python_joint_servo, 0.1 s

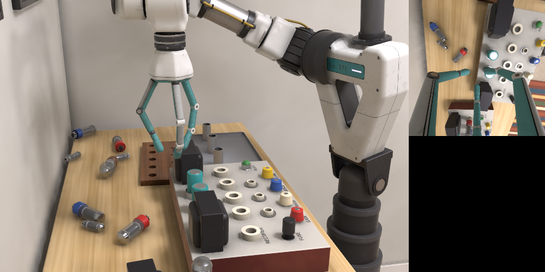R joints 127 27 -109 91 -63 86 101, 521 -30 207, 0 0 -100, -74 67 0, 42, tips 0 -27 199, 24 14 199, -24 14 199. Torso joints 267. Base. Camera 920 809 570, -46 -82 -34, -87 49 -1
arm.servo_j([2.218, 0.478, -1.898, 1.596, -1.102, 1.505, 1.757])
arm.gripper.move(0.042)
arm.move_thumb(0.000, -0.027, 0.199)
arm.move_index(0.024, 0.014, 0.199)
arm.move_middle(-0.024, 0.014, 0.199)
torso.move(0.267)
base.move(0.000, 0.000, 0.000)

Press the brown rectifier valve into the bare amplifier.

arm.servo_j([2.183, 0.630, -1.882, 1.636, -1.172, 1.546, 1.376])
arm.gripper.move(0.027)
arm.move_thumb(0.000, -0.022, 0.198)
arm.move_index(0.019, 0.011, 0.198)
arm.move_middle(-0.019, 0.011, 0.198)
